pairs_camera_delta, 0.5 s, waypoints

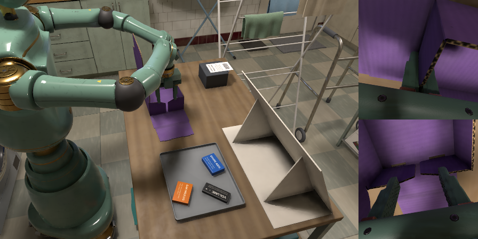R -51 -89 1047, 0 73 68, 95 -21 22, 58. L -119 -185 1248, -24 76 60, 29 65 -71, 2. Base. Camera 726, 0 -74 -68

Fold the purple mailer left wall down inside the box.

R: position x=+8 y=+15 z=-40 rotation rx=-0.4 ry=+11.8 rz=+11.5 grip=-58 | L: position x=+0 y=+4 z=+5 rotation rx=+0.1 ry=-0.2 rz=+0.2 grip=-2 | base forward=+0 left=+0 turn_left=+0.0
